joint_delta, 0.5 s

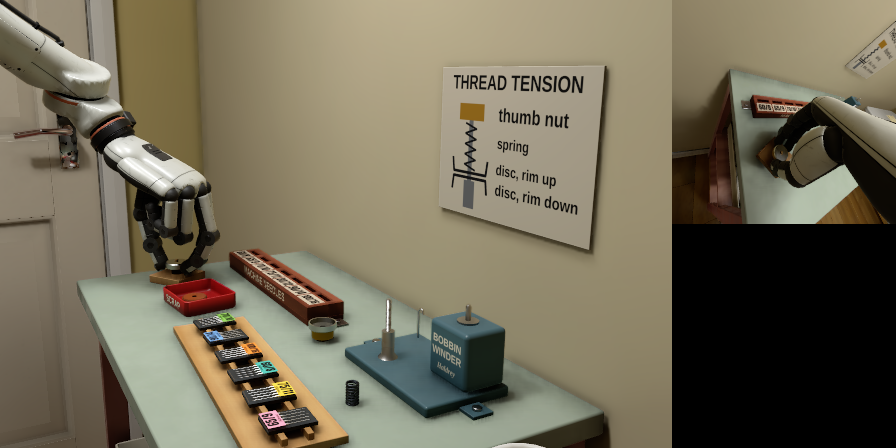R joints -31 -2 126 -61 54 78, 519 154 35, 0 0 -100, 87 -50 0, 25, tips 21 40 176, 34 87 178, 8 87 178, -14 57 89, -30 56 80. Torso joints 392. Camera 435 -875 315, 31 93 -22, 95 -31 0

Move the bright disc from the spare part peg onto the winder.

R527468479529522417485t501512497i498492498m501493497r499501493l500501495
